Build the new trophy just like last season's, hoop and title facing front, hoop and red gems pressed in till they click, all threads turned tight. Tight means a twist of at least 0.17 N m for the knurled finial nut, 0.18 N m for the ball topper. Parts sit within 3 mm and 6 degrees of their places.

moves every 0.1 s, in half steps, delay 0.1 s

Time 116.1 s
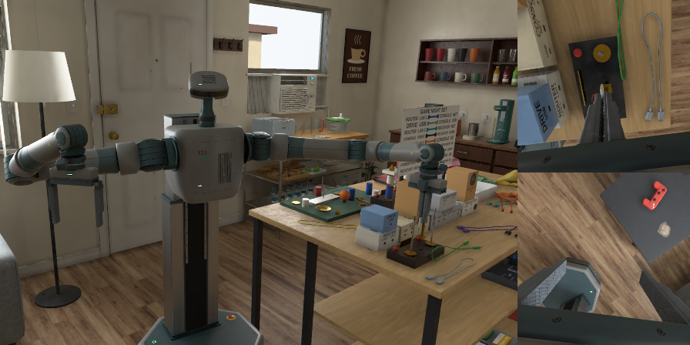C514 R365620562500600500401500513128e303589607 L662640638500600500564500423003e611585705

hold
hold
hold
L500510500
L500522500
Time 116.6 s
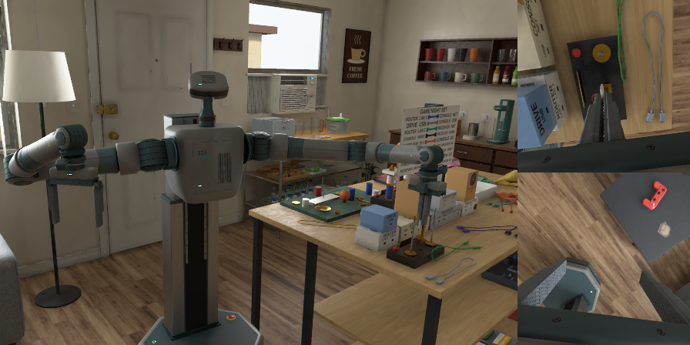C514 R365621562500600500401500513128e303589606 L662642637500600500564500423003e611586706

L500532500
L500534500
L500532502
L500528502
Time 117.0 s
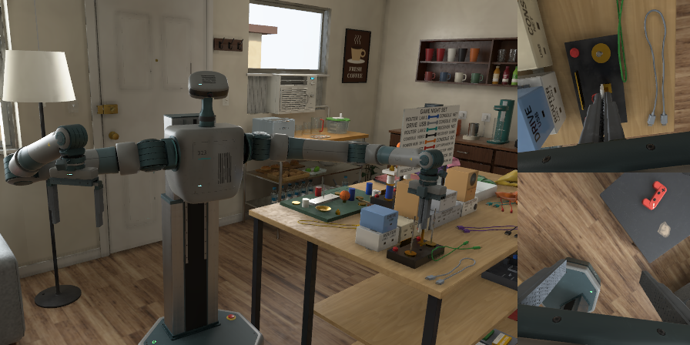C514 R365621562500600500401500513128e303589606 L662646637500600500564500423003e611587705

L500526502
L498524502
L498522502
L500518502
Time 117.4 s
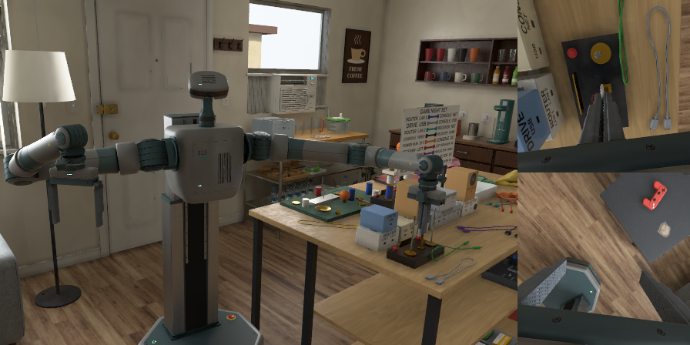C514 R365621562500600500401500513128e303589606 L662651637500600500564500423003e611589706

L500518502
L500520502
hold
hold
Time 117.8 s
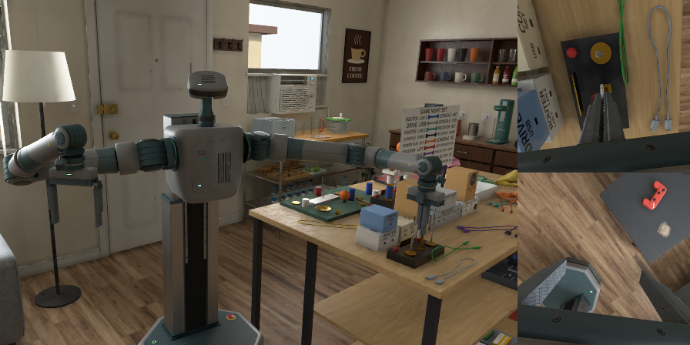C514 R365621562500600500401500513128e303589606 L662652637501600499564499423003e611590706

hold
hold
L500506502
L500496502
L500494502
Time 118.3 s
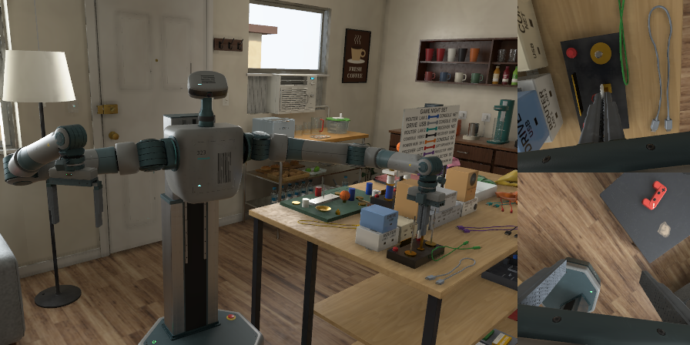C514 R365621562500600500401500513128e303589606 L662652637500600500564499423003e611590705

hold
hold
hold
hold
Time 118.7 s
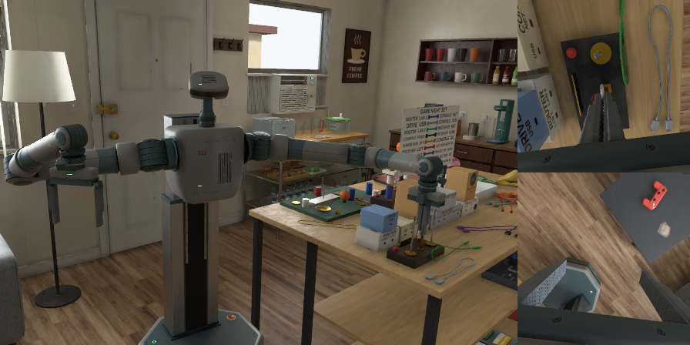C514 R365620562500600500401500513128e303589606 L662652637500600500564500423003e611590706

L498492502500500500515
hold
hold
L500498502
L500498500
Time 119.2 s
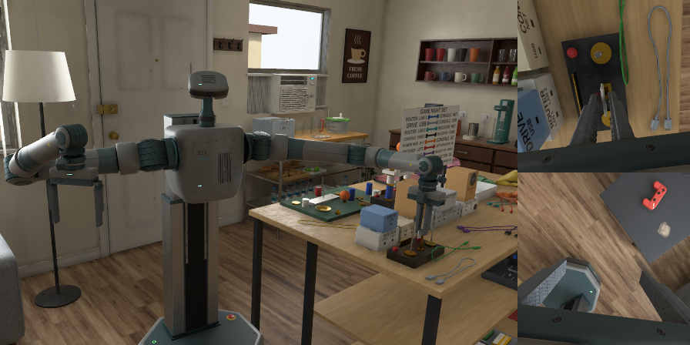C514 R365620562500600500401500513128e303589606 L662651637500600500564500423018e611589706

L500486500
L498468502
L494436507
L489406516
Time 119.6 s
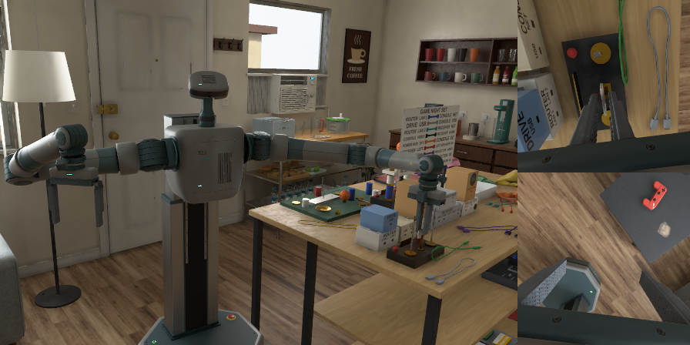C514 R365621562500600500401500513128e303589606 L662650637500600500564500423018e611589705

L471384539500506500500
L451376567500512500530
L429394598500520500500
L411422622500524500500
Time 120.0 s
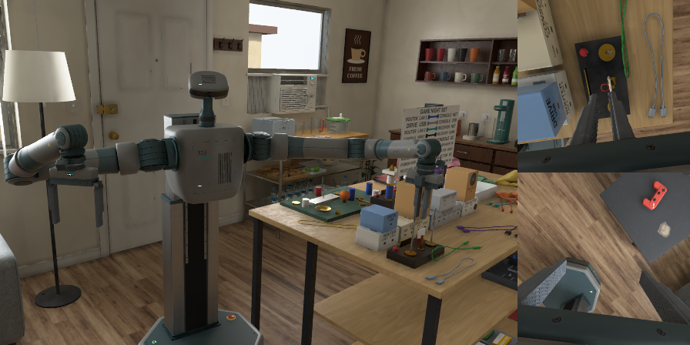C514 R365621561500600500401500513128e303589606 L658633642500600500562500422026e611583711

L400448638502528500500
L397462642502528502500
L401472635502526502500
L412476619501524504500
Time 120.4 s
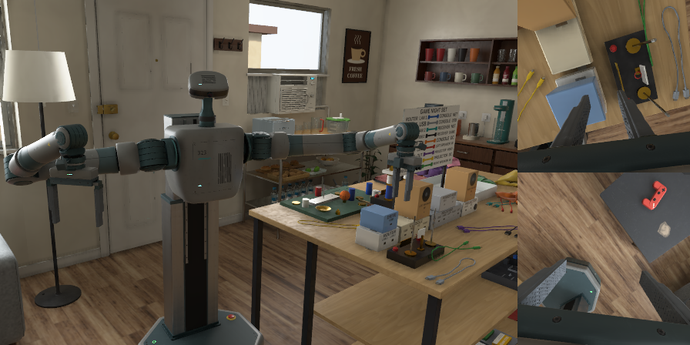C514 R365620562500600500401500513128e303589606 L644623662502600500551499414048e608581735

L430482592501518504500
L450488563502512502500
L470494537
L486498520502504502500
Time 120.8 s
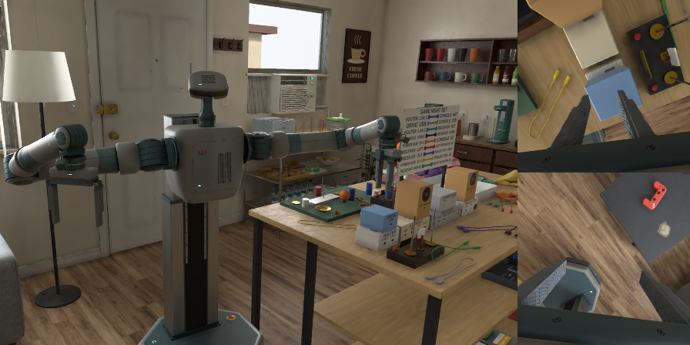C514 R365620562500600500401500513128e303589606 L632619677501600499541499409048e603581752

hold
hold
hold
L498498502
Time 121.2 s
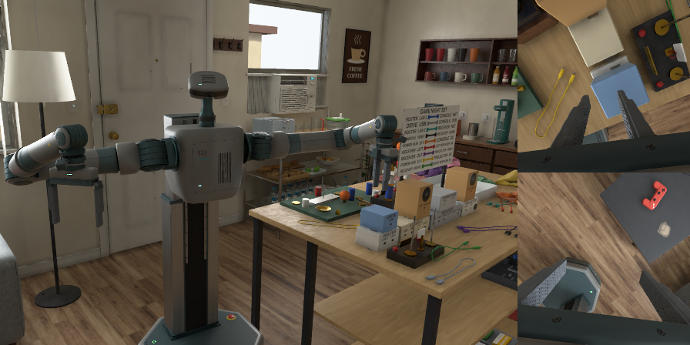C514 R365621562500600500401500513128e303589606 L630619680500600500539500408048e602581754

hold
B497500499
B488500498
B476499496
B464499494
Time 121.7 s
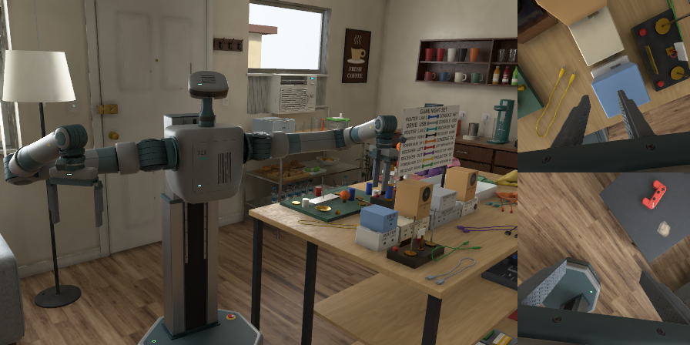C514 R365621562500600500401500513128e302589608 L630620680500600500539500408048e601581755

B453499492
B445499491
B439499490
B437499489
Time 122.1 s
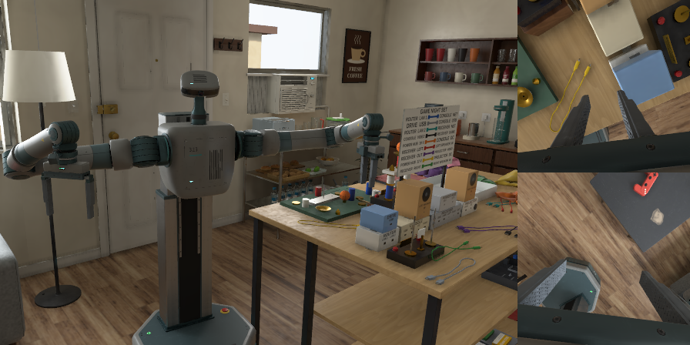C514 R353620579500600500401500515128e289589628 L620619691500600500537500407048e592581769

B437499489
B440499490
B446499491
B454500492
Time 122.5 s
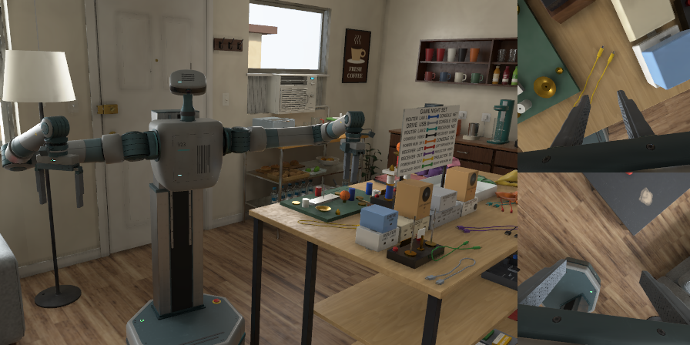C514 R332620608500600500402500519128e273589656 L603619711500600500534500406048e580581787

B464500494
B475499496
B488499498
B494503498
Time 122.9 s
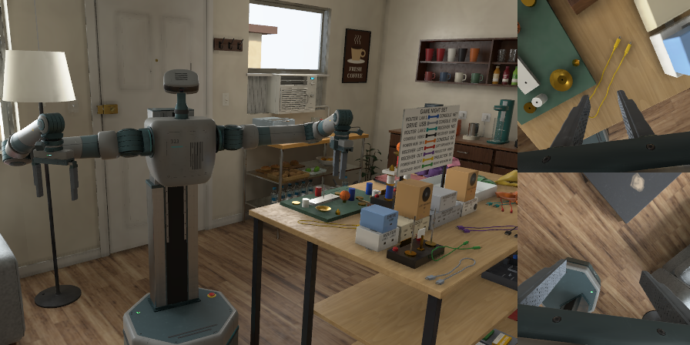C514 R322620624500600499402500520128e263589673 L596619721500600500532500405048e573581798

B489509495
B478517490
B467525486
B459531482
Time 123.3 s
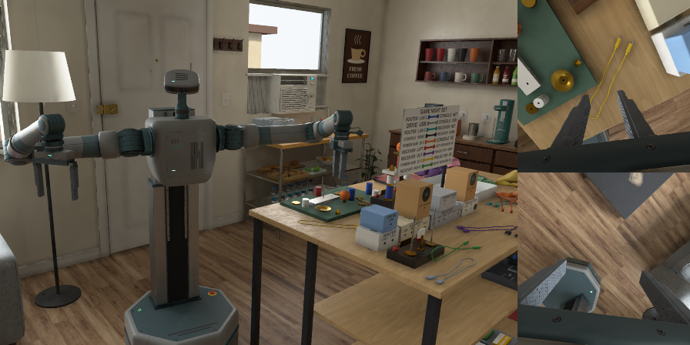C514 R321621630500600501402499522128e263589683 L596620723500600501531501405048e574581802

B454535480
B452537479
B452536479
B455534480
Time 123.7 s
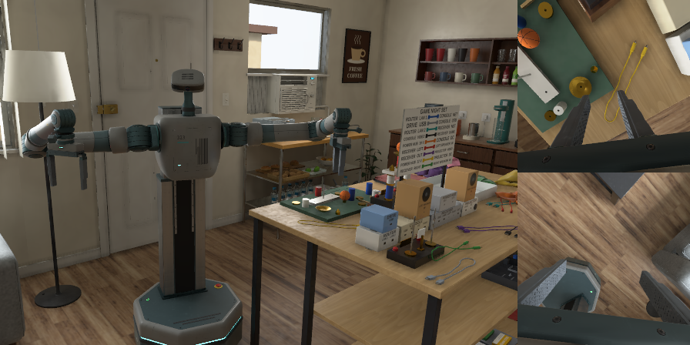C514 R318620662500600499404500528128e264589716 L598619739500600500525500403048e581581816

B460530482
B468525485
B477517490
B488509495
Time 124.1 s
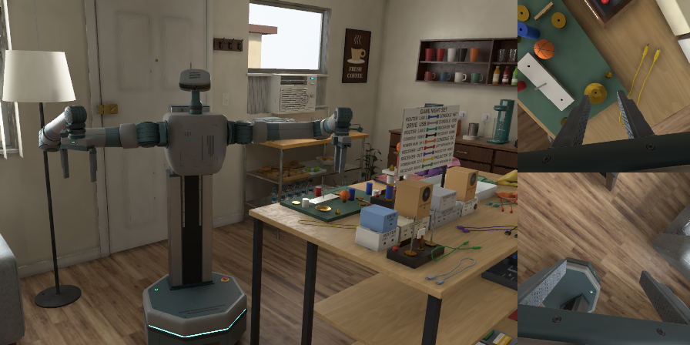C514 R318620690500600499406500533128e266589745 L602619750500600500520500402048e589581828

hold
hold
hold
hold
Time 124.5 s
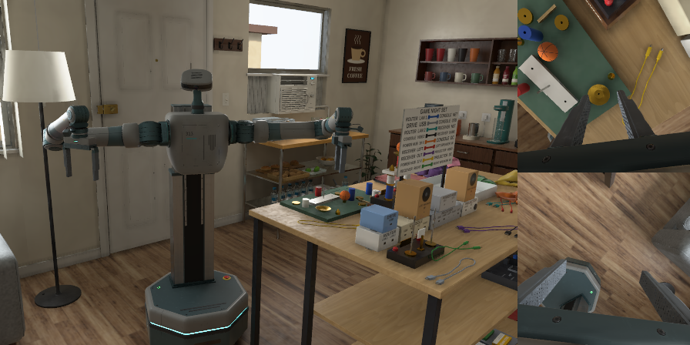C514 R318621693500600500406500534128e267589750 L602619751500600500519500402048e590581830

hold
hold
hold
hold
